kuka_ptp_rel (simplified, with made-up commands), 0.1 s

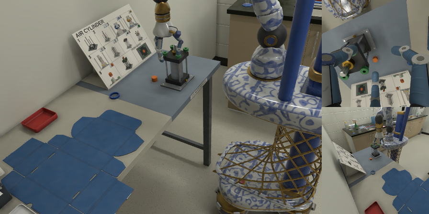R joints -13 16 22 102 -6 62 -4, 427 220 1011, 0 1 -100, 76 65 0, 77, tips 0 -49 147, 39 23 147, -40 23 147. Torso joints 505. Base. Camera -215 1106 1580, 49 -62 -61, -82 -56 -10

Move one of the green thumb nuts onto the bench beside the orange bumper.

PTP_REL {A1 0.05, A2 0.07, A3 -0.83, A4 -0.35, A5 0.11, A6 0.33, A7 2.73}
GRIP(58.3)
SET_thumb({thumb_x 0.0, thumb_y 4.6, thumb_z 0.1})
SET_index({index_x -3.0, index_y -1.8, index_z 0.0})
SET_middle({middle_x 3.5, middle_y -1.8, middle_z 0.0})
